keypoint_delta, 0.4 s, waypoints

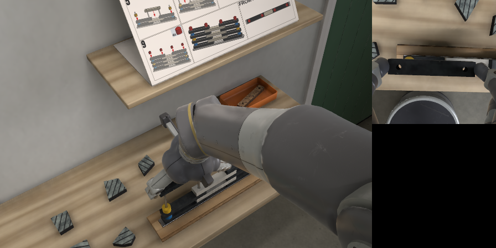R -49 687 505, -19 92 34, 84 -2 54, 119, tips 0 -75 176, 30 100 174, 0 68 178, -30 106 172. Base. Camera 847, -4 72 70, 100 6 0

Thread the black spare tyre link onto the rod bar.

R498510500511498507487501491t500511502i500500500m500483501r500502499 B500500500
